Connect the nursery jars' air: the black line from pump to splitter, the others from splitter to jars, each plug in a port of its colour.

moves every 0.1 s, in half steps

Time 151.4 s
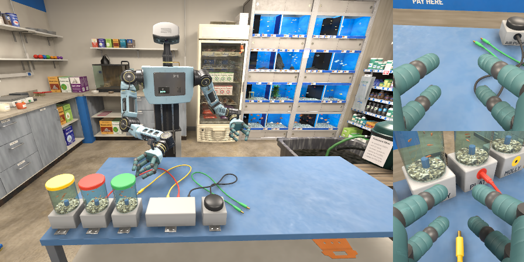C521 R440614421459532415410500544020t519483631i519520631m481517631r481483631e400589510 L560593480511533406401500488035t519526631i519474631m481474631r481526631e534582605

R494580503t500501500i500499500m500499500r500501500
R496578503t500509497i500487495m500486495r500514495
R496572501t500501500i500498500m500499500r500502500e512498496
R498560500500498498500i500499500r500499500e511496494
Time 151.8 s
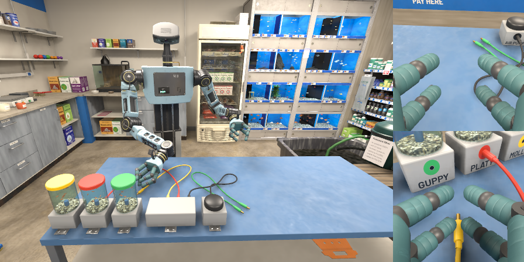C521 R440626421459532415410500543009t519488630i519513630m481511629r481489630e402590511 L560593480511533406401500488035t519526631i519474631m481474631r481526631e534582605

R496548501i500503502
R498534502
R496522503
R498512502t500499500
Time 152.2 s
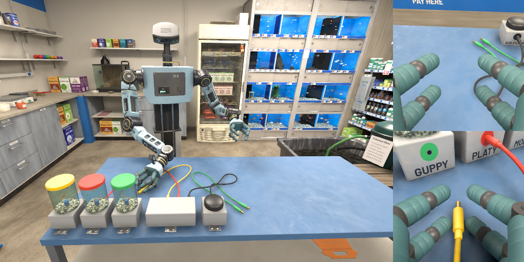C521 R440632421460532414410500543014t519485631i519516631m481515631r481485631e403589511 L560593480511533406401500488035t519526631i519474631m481474631r481526631e534582605

R498506500502500500500
hold
Rm500501500r500500501
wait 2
Rm500481492r500518492
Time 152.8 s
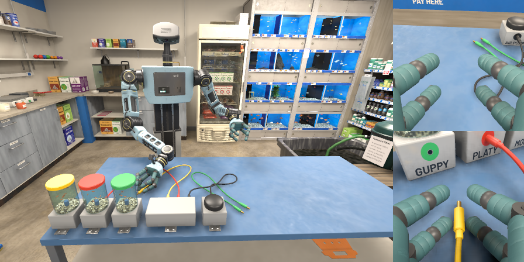C521 R440632421460532414410500543015t519484631i519516631m481516631r481486631e404589510 L560593480511533406401500488035t519526631i519474631m481474631r481526631e534582605

Rm500480491r500522489
Rr500520490
Rm499485493r499517491
Rm499485493r499516491
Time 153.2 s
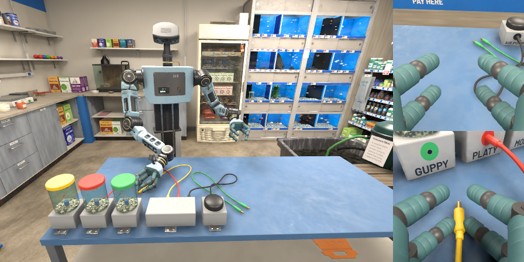C521 R440632421460532414410500543015t519484631i519516631m481512630r481490629e404589510 L560593480511533406401500488035t519526631i519474631m481474631r481526631e534582605

Rm498486494r499516492
Rm498486494r499516492
Rm498486494r499516492
Rm498486494r499516492
Rm497487494r499516492
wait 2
R496494503
R494482503
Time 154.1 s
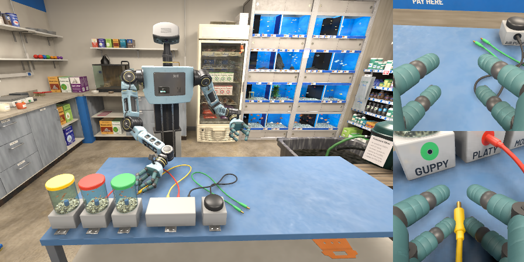C521 R440632421460532414410500543015t519484631i519516631m481512630r481490629e404589510 L560593480511533406401500488035t519526631i519474631m481474631r481526631e534582605

R490460501
R484436502
R468418503500494500500e438504507
R448406503500488500500e412502508
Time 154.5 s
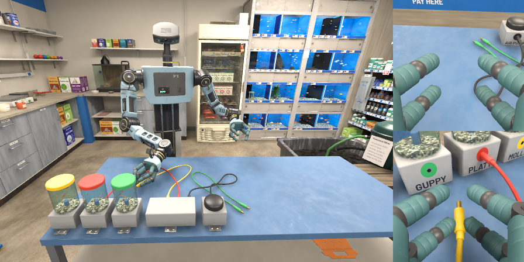C521 R438624421460533414409500542015t519484631i519516631m481512630r481490629e399590512 L560593480511533406401500488035t519526631i519474631m481474631r481526631e534582605

R419410501498480500500e379494513
R397422501498474500500e355482521
R378444497498468500500e338464525
R368464497498466500500e330444528
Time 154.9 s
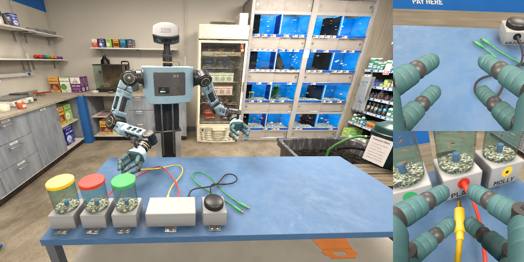C521 R422611420474533409404500528015t519484631i519516631m481512630r481490629e378588514 L560593480511533406401500488035t519526631i519474631m481474631r481526631e534582605

R365484491498464500500
R367502487498464500500
R372518480500464500500
R377532473500466500500
